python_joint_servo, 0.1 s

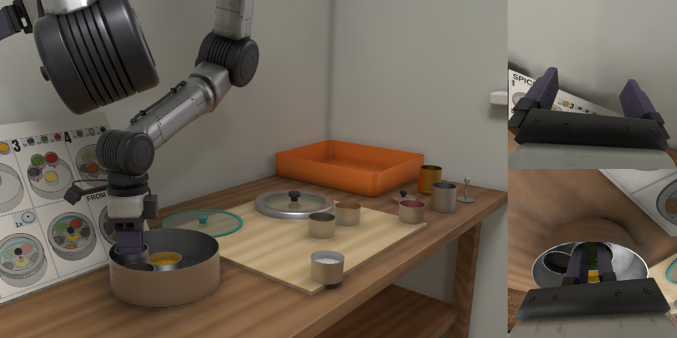R joints 15 11 -100 83 14 -70 -125, 108 19 59, -1 0 -100, 65 -76 -1, 17. L joints -32 4 -44 137 -73 -55 -122, 281 80 441, 95 14 -27, 18 -98 12, 94. Torso joints 738. Base. Camera -601 572 429, 60 -76 -25, -79 -62 0
right.servo_j([0.262, 0.192, -1.754, 1.444, 0.245, -1.215, -2.187])
right.gripper.move(0.017)
left.servo_j([-0.564, 0.069, -0.771, 2.400, -1.273, -0.953, -2.123])
left.gripper.move(0.094)
torso.move(0.738)
base.move(0.000, 0.000, 0.000)

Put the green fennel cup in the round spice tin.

right.servo_j([0.257, 0.181, -1.756, 1.403, 0.243, -1.185, -2.191])
right.gripper.move(0.019)
